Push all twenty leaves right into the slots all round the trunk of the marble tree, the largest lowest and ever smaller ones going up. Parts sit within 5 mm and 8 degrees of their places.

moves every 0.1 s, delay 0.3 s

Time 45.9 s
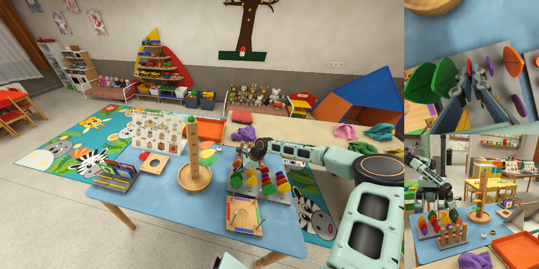C540 R557682370471596506522501598004e610573296

R500498500
R500491500
R500483500
R497474501498502503500
R494468502495505506500
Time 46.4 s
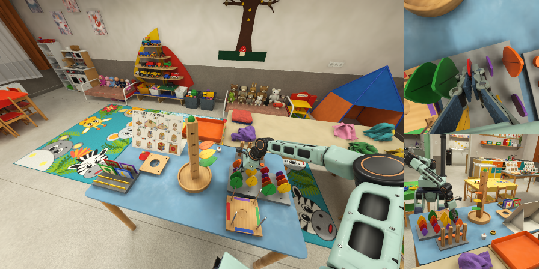C540 R557681370471596506522501598003e610573296

R491467502492508508500
R488469502490510510500
R487471502489510511500
R488472501489510511500e501507501
R488474500490510511500
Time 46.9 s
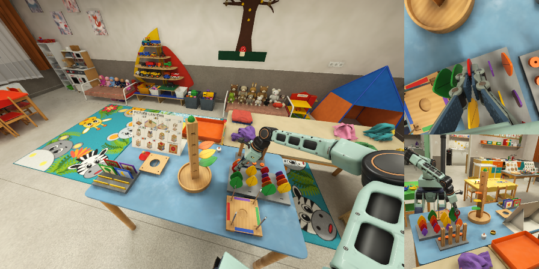C540 R553664371461592500532514594003e610568294

R488474499490510511500
R488474500489510511500
R489474500489510511500
R489475500489510512500
R489475500489509512500
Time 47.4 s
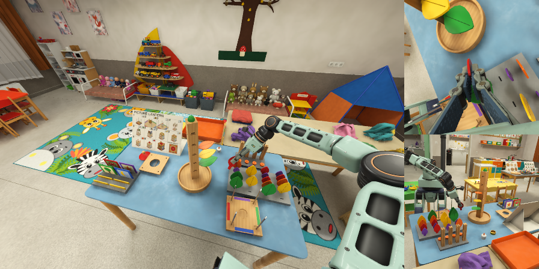C540 R547649371443582492544539581003e610570295

R489475501489509511500
R489475501489509511500
R489474502489509511500
R490475502489509511500e504509499
R489476503488509512500e504511499
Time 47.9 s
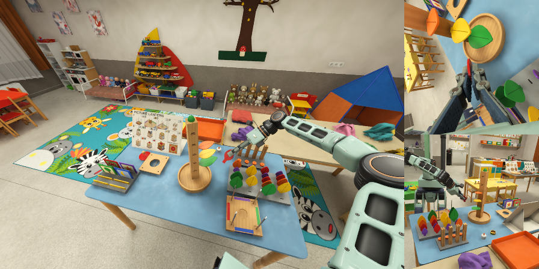C540 R541634372426566488547564561003e611572295

R489477505488509512500
R488477507489509512500
R486478508489509511500
R485479511489509511500
R483481514489509512500
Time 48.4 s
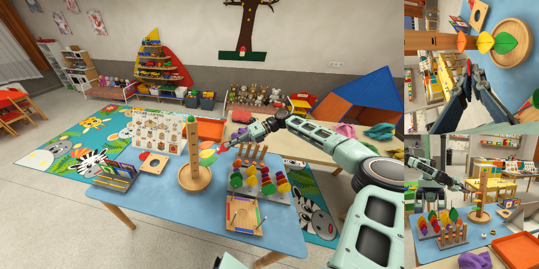C540 R534621374412547490540584538003e612575295

R482484516489509512500
R483486516490509510500
R486488513492507508500
R490491509494505506500
R495496505497503503500
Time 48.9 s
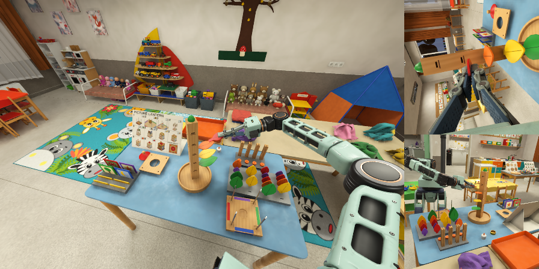C540 R525612381404527498526596513003e610579298

hold
hold
hold
R495501498
R489502496
